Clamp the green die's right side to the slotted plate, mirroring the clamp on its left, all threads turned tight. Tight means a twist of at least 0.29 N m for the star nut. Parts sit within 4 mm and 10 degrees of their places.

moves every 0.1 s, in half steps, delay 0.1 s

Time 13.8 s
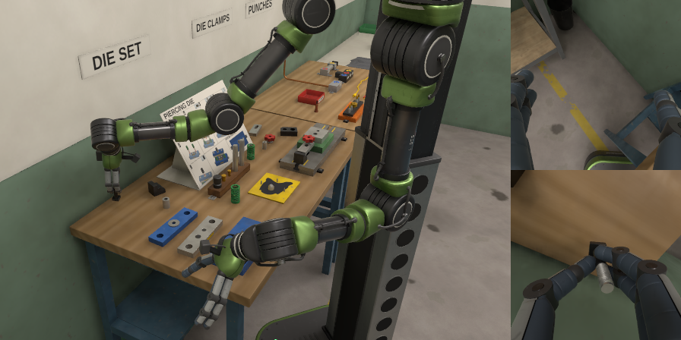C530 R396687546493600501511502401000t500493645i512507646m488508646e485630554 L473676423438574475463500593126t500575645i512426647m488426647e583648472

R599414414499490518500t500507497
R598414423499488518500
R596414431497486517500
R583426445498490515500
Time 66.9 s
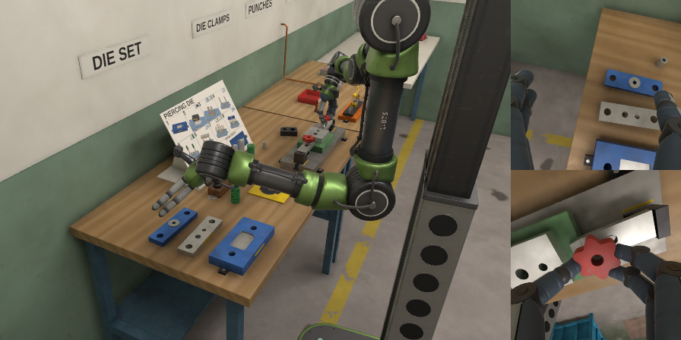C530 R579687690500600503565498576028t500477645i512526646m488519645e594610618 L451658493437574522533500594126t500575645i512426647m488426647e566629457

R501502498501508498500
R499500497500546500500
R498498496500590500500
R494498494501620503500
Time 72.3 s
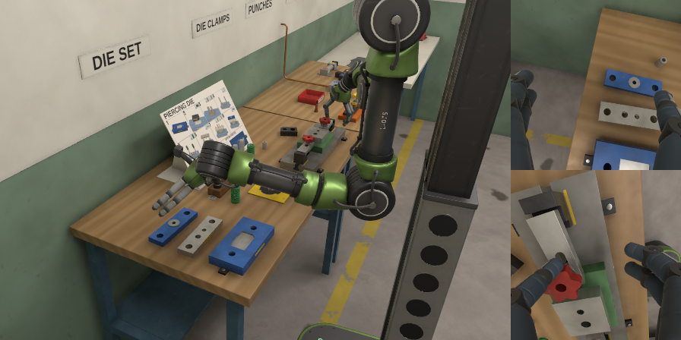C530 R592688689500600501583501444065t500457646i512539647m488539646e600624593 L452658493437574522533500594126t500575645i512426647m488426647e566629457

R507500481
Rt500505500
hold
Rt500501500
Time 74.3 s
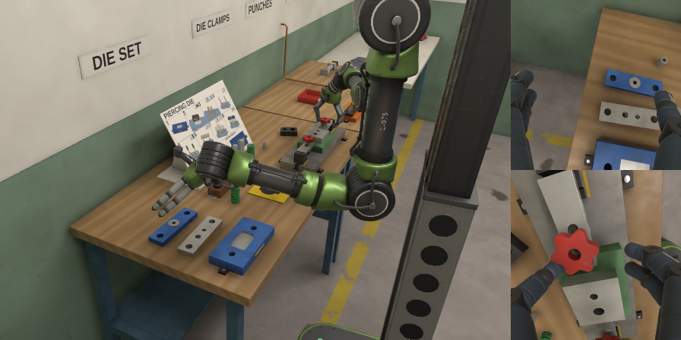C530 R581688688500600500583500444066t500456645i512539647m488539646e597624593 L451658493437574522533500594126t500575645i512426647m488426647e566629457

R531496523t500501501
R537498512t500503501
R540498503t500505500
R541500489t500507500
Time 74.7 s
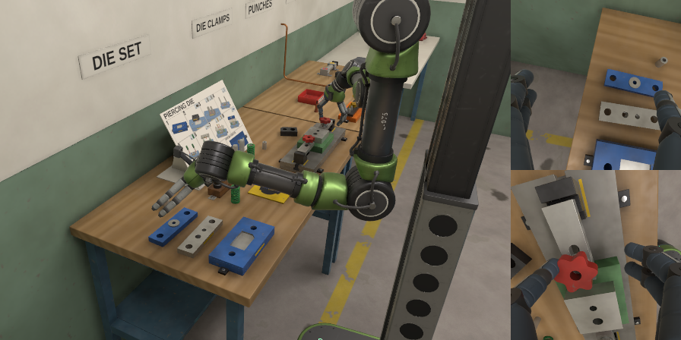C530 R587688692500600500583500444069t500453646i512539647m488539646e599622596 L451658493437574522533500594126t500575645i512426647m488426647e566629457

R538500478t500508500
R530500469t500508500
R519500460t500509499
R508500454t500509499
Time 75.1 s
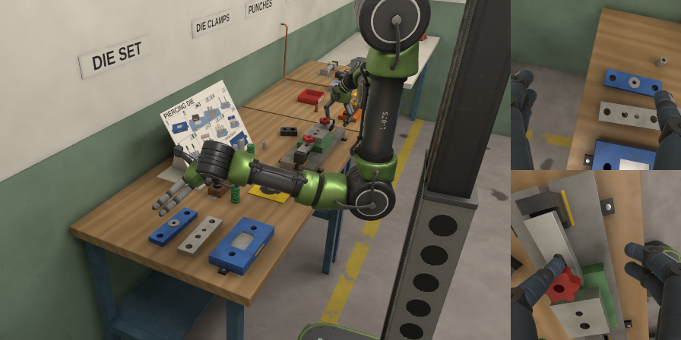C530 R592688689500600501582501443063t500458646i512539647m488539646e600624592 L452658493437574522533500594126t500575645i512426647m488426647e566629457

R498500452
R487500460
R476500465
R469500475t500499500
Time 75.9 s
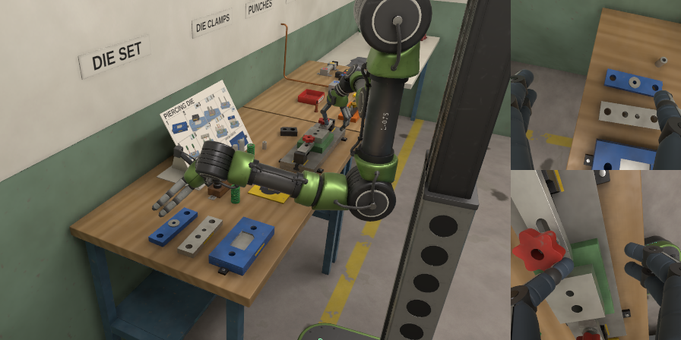C530 R585688680500600500583500444056t500465645i512539647m488539646e598626584 L452658492437574522533500594126t500575645i512426647m488426647e566629457

R472500528t500492501
R485498538t500491501
R495498541t500492500
R501498531t500494500
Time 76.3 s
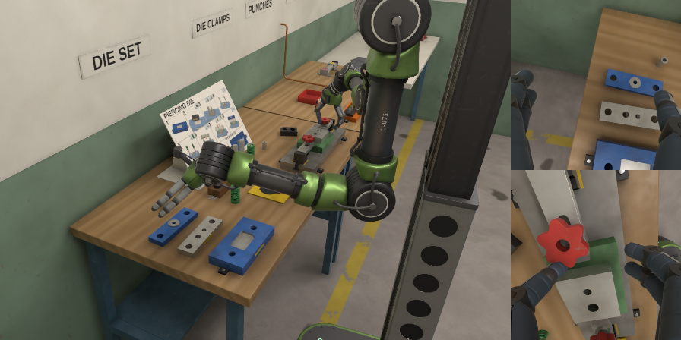C530 R580689685500600500583500444063t500459646i512539647m488539646e597625590 L451658492437574522533500594126t500575645i512426647m488426647e566629457

hold
Rt500498500
Rt500500499
Rt500501499
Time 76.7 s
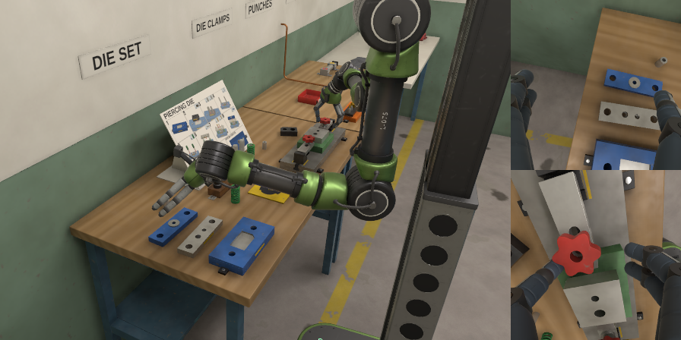C530 R581689687500600500583500444066t500455646i512539647m488539646e597624591 L451658493437574522533500594126t500575645i512426647m488426647e566629457

R503498499t500502500
R510498511t500503500
R518498520t500504500
R528498523t500504500
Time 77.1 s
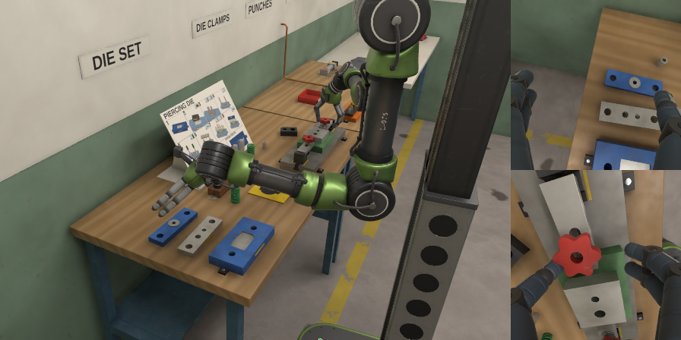C530 R581689689500600500583500444066t500456645i512539647m488539646e597623593 L451658493437574522533500594126t500575645i512426647m488426647e566629457

R535498520t500505500
R539500509t500506500
R543498497t500508500
R540500484t500508500
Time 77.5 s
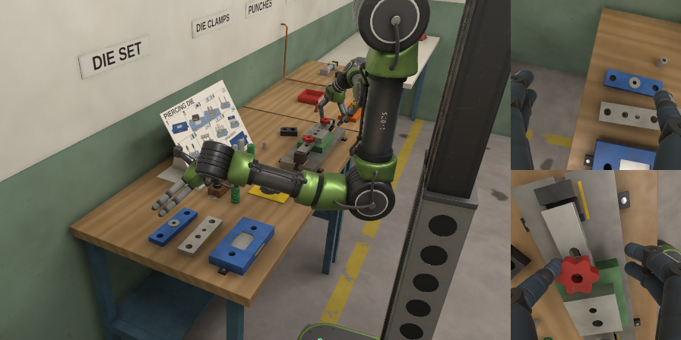C530 R587689692500600500583501444065t500457646i512539647m488539646e599622596 L451658493437574522533500594126t500575645i512426647m488426647e566629457

R534500474t500507500
R526500464t500507499
R516500456t500507499
R506500455
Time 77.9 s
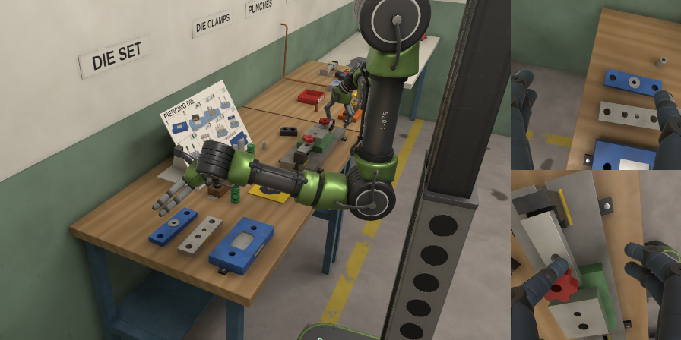C530 R592689688500600501582501443060t500462645i512539647m488539646e600624591 L452658493437574522533500594126t500575645i512426647m488426647e566629457

R493500457t500503500
R483500462
R474500469t500499500
R468500479t500497501
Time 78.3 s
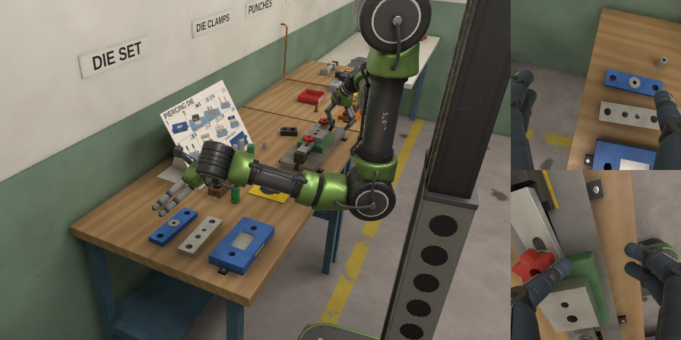C530 R590689681500600500583500444056t500466645i512539647m488539646e599626585 L451658493437574522533500594126t500575645i512426647m488426647e566629457

R463500488t500496501
R462498501t500495501
R463498511t500493501
R470498524t500493500
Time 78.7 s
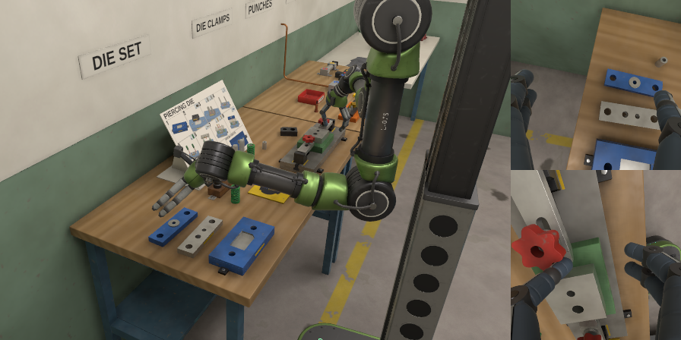C530 R584689680500600500583500444057t500465646i512539647m488539646e598626584 L451658492437574522533500594126t500575645i512426647m488426647e566629457

R476500532t500492500
R488498540t500492500
R496498542t500498500i500497500m500497500
R495498541t500507499
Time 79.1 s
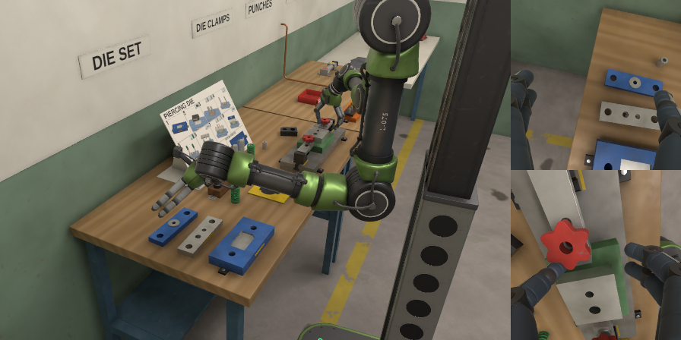C530 R580689686500600500583500444063t500459646i512539647m488539646e597624590 L451658492437574522533500594126t500575645i512426647m488426647e566629457

R486500536500494500500t500516498i500490499m500491500
R485500526500456500500t500523495i500485497m500485498
R489500515500412500500t500497500i500501500m500500501
R496498507502382501500t500490502m500505501
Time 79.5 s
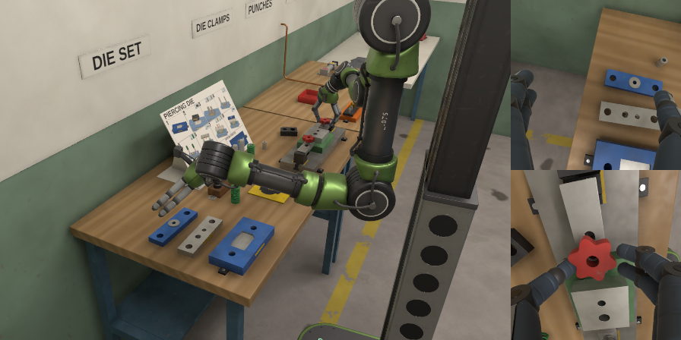C530 R578690691501600500593499464037t500474643i512528645m488528646e596621600 L451658493437574522533500594126t500575645i512426647m488426647e566629457

R500496500502370501500t500485503
R502496492501368503500t500494501
R503494488499374502500t500499500
R501496487499412502500t500502499
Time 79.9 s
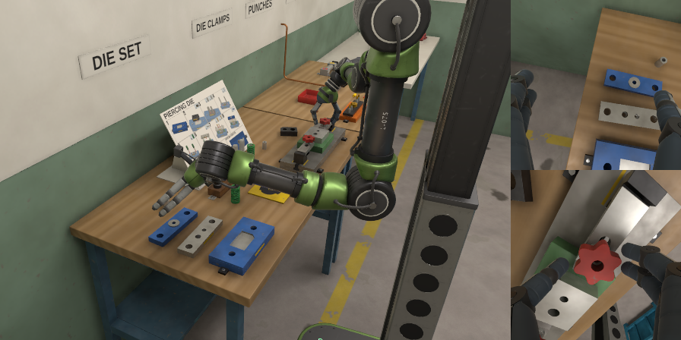C530 R578690691500600501591500542057t500461646i512536646m488536647e596613614 L452658493437574522533500594126t500575645i512426647m488426647e566629457

R501496491
Rt500501500
hold
hold
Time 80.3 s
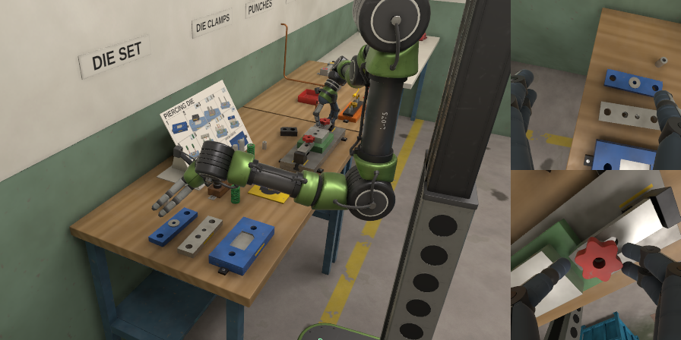C530 R578690690499600501581500559056t500463645i512536646m488536647e596611617 L451658493437574522533500594126t500575645i512426647m488426647e566629457

hold
hold
hold
hold
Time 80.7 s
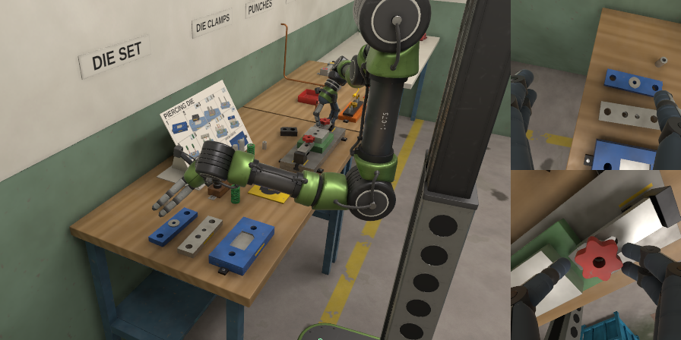C530 R578690690499600500581500558056t500463646i512536646m488536647e596610617 L451658493437574522533500594126t500575645i512426647m488426647e566629457

hold
R502494497t500505500i500495500m500495500
R505492496t500512500i500488500m500488500
R505492496t500512500i500488500m500488500
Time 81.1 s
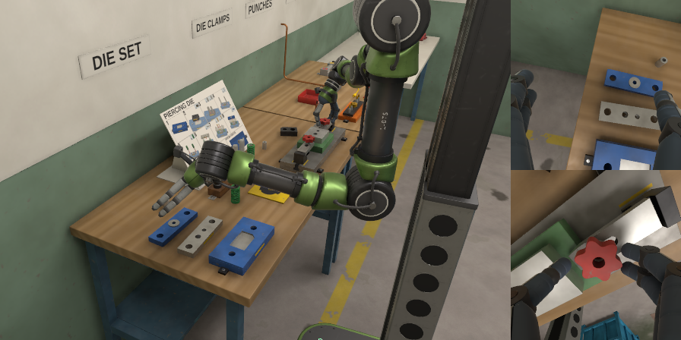C530 R578689690499600500581500558047t500467646i512532647m488532647e596611617 L451658493437574522533500594126t500575645i512426647m488426647e566629457

R503494495500506500500t500504499i500497500m500497499
R499496497498542499500t500513496i500490498m500489497
R496498495499582497500t500520492i500484495m500484495
R495498497501612498500t500523491i500481494m500482494
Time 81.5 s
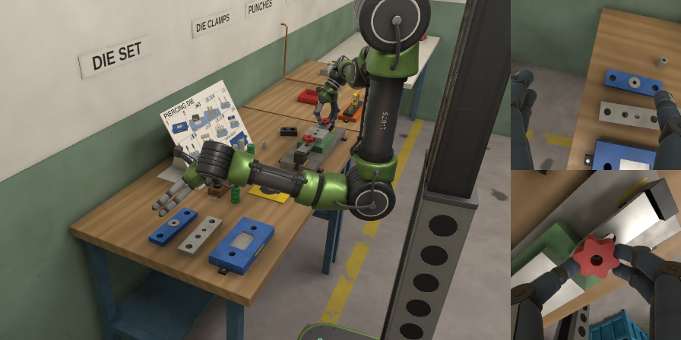C530 R578689690501600500592500539029t500477644i512526646m488521645e596613613 L451658493437574522533500594126t500575645i512426647m488426647e566629457

R494496494500622500500t500519493i500480494m500489497
R495496497502626501500t500517494
R494496499502628501500t500516495i500481494m500492498
R495496501502628501500t500514496i500482495m500493498
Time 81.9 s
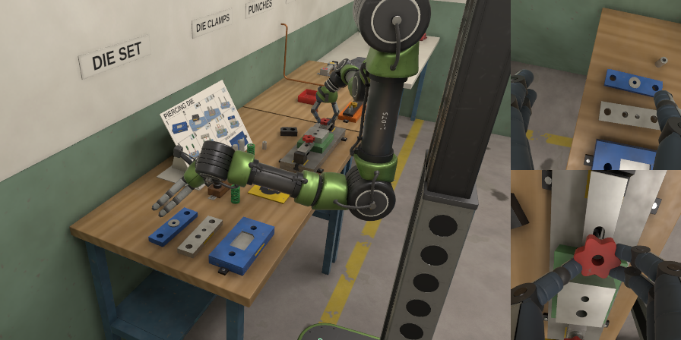C530 R577689690501600499594499465027t500478643i512526646m488519645e596621599 L451658493437574522533500594126t500575645i512426647m488426647e566629457

R495496501503626499500t500513496i500483495m500494498
R498496503503622499500i500484496
R498496503503614499500t500511497i500486496m500496499
R500496504504582500500i500485496
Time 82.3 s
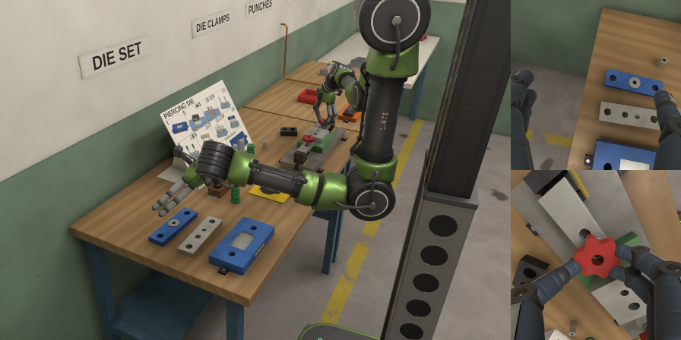C530 R576689691500600498545499411028t500478644i512526647m488519645e594624590 L451658493437574522533500594126t500575645i512426647m488426647e566629457

Rt500508498i500488497m500497499
Rt500503499i500495499m500499499
R503498499t500499500i500501500m500501500
Rt500498500i500502500m500502500
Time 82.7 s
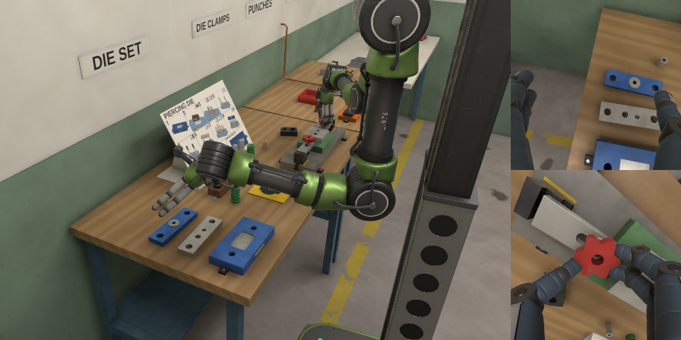C530 R576689691500600500528500404030t500477644i512527647m488520645e593625589 L451658493437574522533500594126t500575645i512426647m488426647e566629457

R503498499t500497500i500503500m500503500
R503498499t500496500i500504500m500505500
Rt500488501i500510500m500515501
Rt500490501m500518501
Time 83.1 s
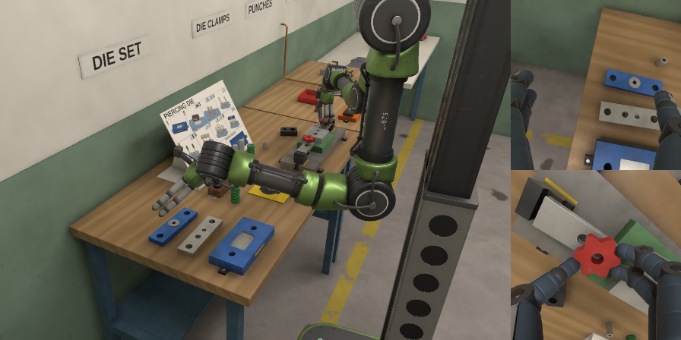C530 R576689692500600500528500404040t500471644i512532647m488525646e593625589 L451658493437574522533500594126t500575645i512426647m488426647e566629457

Ri500504500m500513501
Rt500497500m500504500
R502498497500496500500
R506500497498466499500
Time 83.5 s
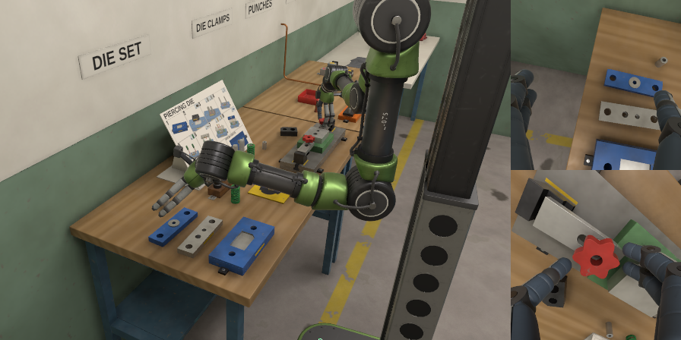C530 R576689692500600500528500404056t500464645i512537647m488537646e593625590 L451658493437574522533500594126t500575645i512426647m488426647e566629457

R510500494498428499500
R512500495500400500500
R506498497501390503500
R503496499501386503500
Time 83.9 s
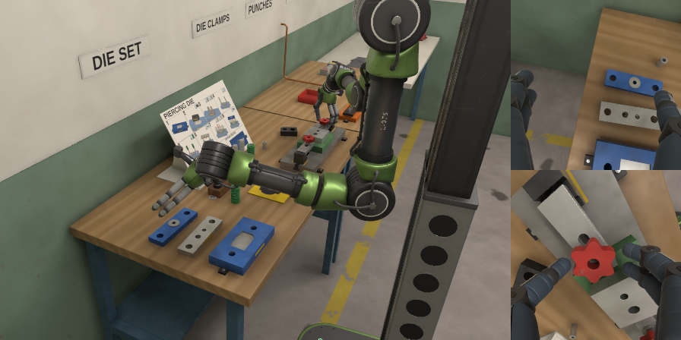C530 R578689691501600499572499430056t500463645i512537647m488536646e595623593 L451658493437574522533500594126t500575645i512426647m488426647e566629457

R502496501501386503500
R502496501501386503500
R500496500499386502500
R500496500500386500500
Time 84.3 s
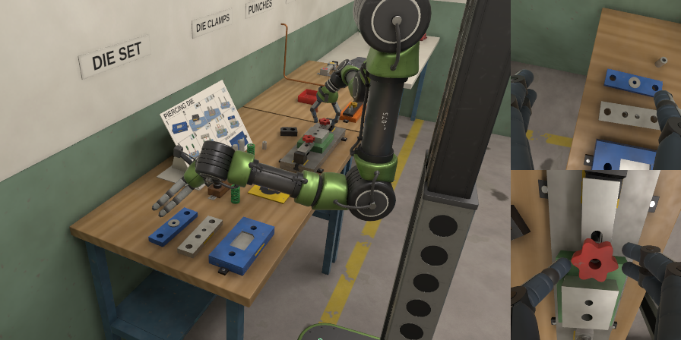C530 R578689691501600500600499493056t500463645i512537647m488536646e597618605 L451658493437574522533500594126t500575645i512426647m488426647e566629457

R501496498500388500500
R504498493499388502500
R506496490499392502500
R504496489497422501500
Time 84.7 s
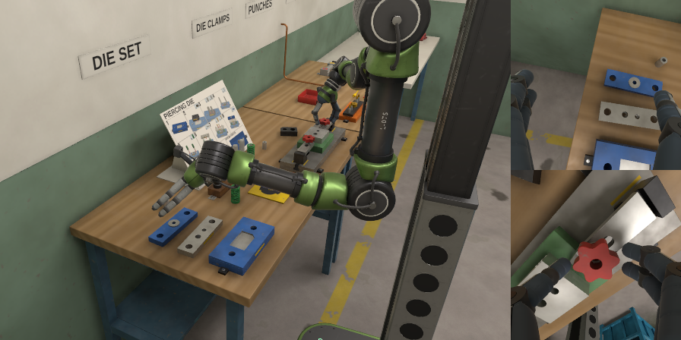C530 R578689691500600500581500558056t500463645i512537647m488536646e595610617 L451658493437574522533500594126t500575645i512426647m488426647e566629457

R502496492498458499500
hold
R502496497500498500500
hold
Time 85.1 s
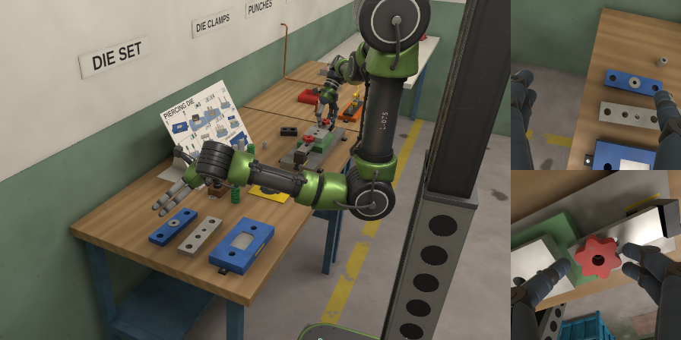C530 R578689690501600500569500572056t500463645i512537647m488536646e595608620 L451658493437574522533500594126t500575645i512426647m488426647e566629457

hold
R501498498t500503500i500496499m500497500
R502498501t500511500i500488499m500489500
Rt500512501i500488500m500488501
R501498498500506500500t500507500i500494500m500493500
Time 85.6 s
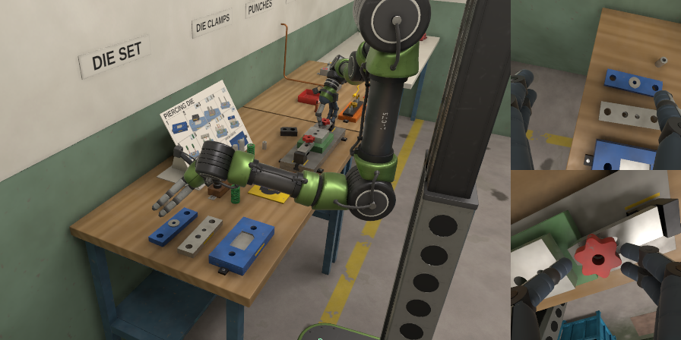C530 R578689690500600499570500572044t500469645i512530646m488531646e595608621 L451658493437574522533500594126t500575645i512426647m488426647e566629457

R499498497502536501500t500506498i500495499m500495499
R499498495502570501500t500517494i500486496m500487496
R497498494502590501500t500518494i500485496m500486496
R496496495502592501500t500517495i500484496m500488497
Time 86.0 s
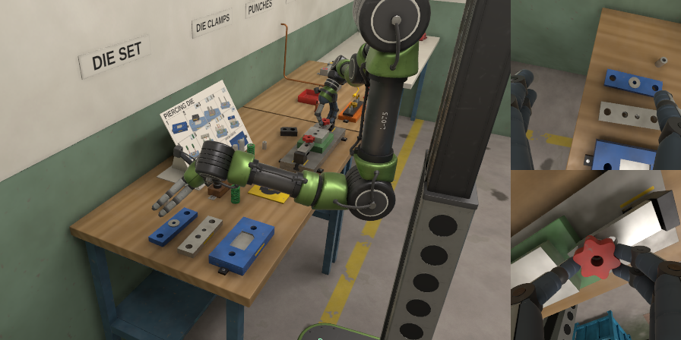C530 R578689690500600500586500551028t500478644i512526646m488521645e596613614 L451658493437574522533500594126t500575645i512426647m488426647e566629457

R496496495502584501500i500482495m500493498
R496496495502576501500i500481495
R498496496500568500500t500514495i500483495
R497496498500562500500t500512496i500486496m500495499
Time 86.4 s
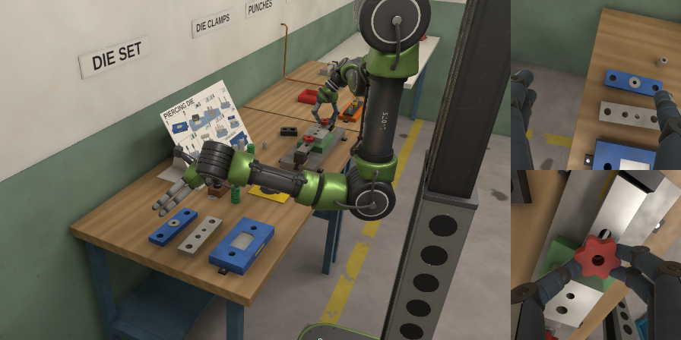C530 R577689690500600500600500503027t500479644i512526646m488520645e597619604 L451658493437574522533500594126t500575645i512426647m488426647e566629457

R498496499502558501500t500510497i500487497m500496499
R498496499502554501500t500505499i500491498m500500501
R499496497502550501500t500504499
R498496499500548500500m500501500
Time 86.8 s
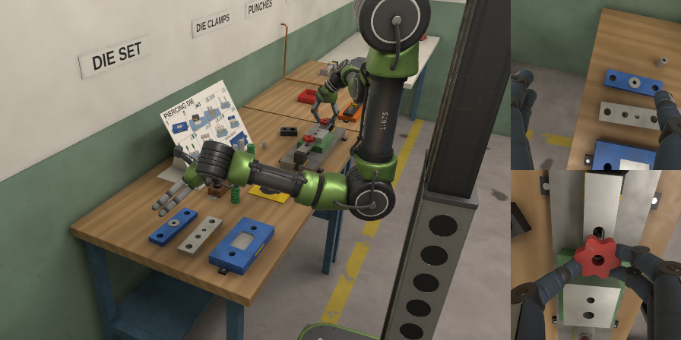C530 R577689690500600500595500468028t500478645i512526647m488520646e596621598 L451658493437574522533500594126t500575645i512426647m488426647e566629457

R498498499500546500500t500504499i500492498m500501500
R500498500502544501500t500503499
R501498498502542501500i500491498
R501496498502542501500m500502500
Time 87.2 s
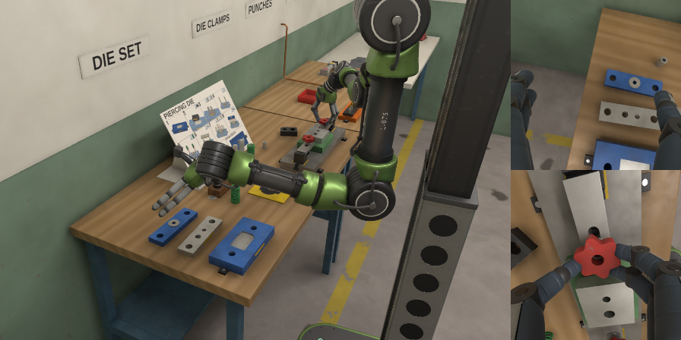C530 R577689691500600500582500443029t500477645i512526647m488521646e596623594 L451658493437574522533500594126t500575645i512426647m488426647e566629457

R500498500500540500500
R498498499500540500500t500504499
R500498500500538500500t500505499m500500501
R501498498500536500500i500491498
